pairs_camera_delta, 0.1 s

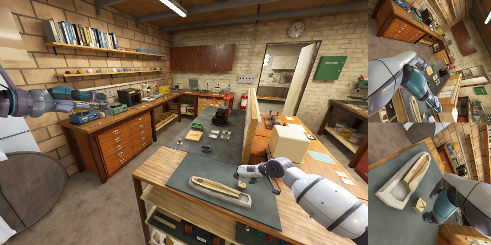R 354 339 790, 19 65 73, -90 -19 40, 32, tips 21 22 153, 21 94 154, 9 54 93. L -273 -74 448, 88 -5 47, 47 0 -88, 119, tips 21 14 152, 30 -130 154, 6 -130 154. Camera 699, 0 -92 -39

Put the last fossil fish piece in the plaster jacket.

R: position x=-1 y=+4 z=+2 grip=+1 thumb thumb_x=+0 thumb_y=+0 thumb_z=+0 index index_x=+0 index_y=+0 index_z=+0 middle middle_x=+0 middle_y=+0 middle_z=+0 | L: position x=+0 y=+0 z=+0
